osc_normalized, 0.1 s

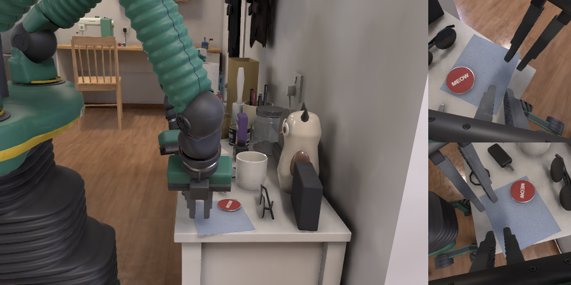R 463 -198 38, 6 47 -88, 99 -12 0, 17. L 459 -123 39, 14 -45 -88, -96 -30 -1, 17. Base. Camera 392 -855 397, 14 94 -31, 99 -14 3

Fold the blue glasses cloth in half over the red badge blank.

[-0.001, -0.002, -0.002, 0.000, 0.000, 0.000, 0.69, -0.003, -0.002, -0.001, 0.000, 0.000, 0.000, 0.68, 0.000, 0.000, 0.000]
